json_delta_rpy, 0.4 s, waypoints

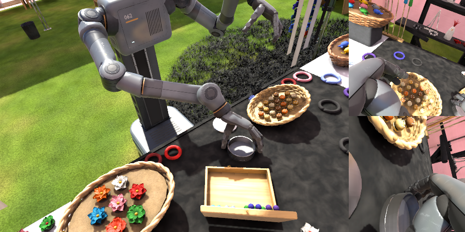R 743 9 22, 40 -30 -87, 66 75 5, 96, tips 16 -12 121, 29 106 123, 6 107 124, -18 107 121. L 528 301 276, 32 -69 -65, -81 -55 19, 96, tips 17 13 122, 29 -106 124, 6 -107 125, -18 -107 121. Camera 1076 -382 662, -66 31 -68, 53 84 -14

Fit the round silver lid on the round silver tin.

{"right": {"position": {"x": -1.4, "y": 0.3, "z": 28.5}, "rotation": {"roll": 0.0, "pitch": 0.2, "yaw": -0.1}, "thumb": {"thumb_x": 0.2, "thumb_y": 0.9, "thumb_z": 0.5}, "index": {"index_x": -0.1, "index_y": -0.9, "index_z": 0.5}, "middle": {"middle_x": 0.0, "middle_y": -0.2, "middle_z": -0.1}, "ring": {"ring_x": -0.4, "ring_y": -0.1, "ring_z": 0.1}}, "left": {"position": {"x": -0.2, "y": -0.1, "z": 0.2}}}
